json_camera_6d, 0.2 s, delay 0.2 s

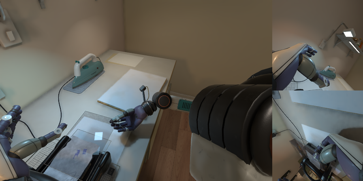R -91 125 538, -82 12 -56, -34 69 64, 0, tips 16 42 122, 21 56 121, 4 53 122, -12 51 117, -27 54 107. L -233 69 318, 15 -49 86, 92 38 5, 93, tips 15 10 122, 21 -103 119, 4 -105 123, -13 -106 119, -28 -102 98. Camera 521, 1 -78 -62
{"right": {"position": [-0.091, 0.125, 0.538], "rotation": [-0.461, -0.717, 0.522, -0.344, 0.687, 0.640], "gripper": 0.000, "thumb": [0.016, 0.042, 0.122], "index": [0.021, 0.056, 0.121], "middle": [0.004, 0.053, 0.122], "ring": [-0.012, 0.051, 0.117], "little": [-0.027, 0.054, 0.107]}, "left": {"position": [-0.233, 0.069, 0.318], "rotation": [0.349, -0.784, -0.514, 0.924, 0.378, 0.050], "gripper": 0.093, "thumb": [0.015, 0.010, 0.122], "index": [0.021, -0.103, 0.119], "middle": [0.004, -0.105, 0.123], "ring": [-0.013, -0.106, 0.119], "little": [-0.028, -0.102, 0.098]}}

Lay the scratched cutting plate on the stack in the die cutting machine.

{"right": {"position": [-0.093, 0.135, 0.542], "rotation": [-0.493, -0.698, 0.519, -0.202, 0.672, 0.712], "gripper": 0.000, "thumb": [0.017, 0.071, 0.105], "index": [0.020, 0.046, 0.118], "middle": [0.005, 0.045, 0.118], "ring": [-0.012, 0.051, 0.117], "little": [-0.027, 0.054, 0.107]}, "left": {"position": [-0.233, 0.069, 0.318], "rotation": [0.349, -0.784, -0.514, 0.924, 0.379, 0.050], "gripper": 0.093, "thumb": [0.015, 0.010, 0.122], "index": [0.021, -0.103, 0.119], "middle": [0.004, -0.105, 0.123], "ring": [-0.013, -0.106, 0.119], "little": [-0.028, -0.102, 0.098]}}
